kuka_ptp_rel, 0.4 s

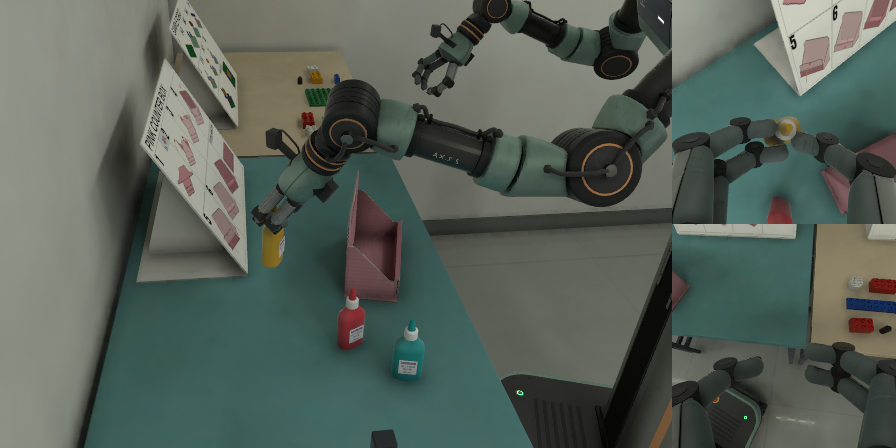R joints -5 27 121 39 -75 77, 501 -250 1025, 54 30 -78, 48 -88 -1, 36, tips 0 -27 129, 12 26 131, -12 26 130. L joints 32 25 72 38 -77 60, 674 379 1026, 49 -20 -85, -38 -92 0, 6, tips 0 15 130, 12 -14 132, -12 -3 128. Torso joints 852. Base. Camera 446 1146 1525, 15 -83 -53, -98 -20 3

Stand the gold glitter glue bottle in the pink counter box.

R: PTP_REL {A1 0.12, A2 -0.02, A3 -0.17, A4 0.05, A5 -0.01, A6 -0.08}
R: GRIP(36.0)
L: PTP_REL {A1 -5.82, A2 2.99, A3 20.71, A4 2.49, A5 -11.53, A6 10.62}
L: GRIP(0.0)
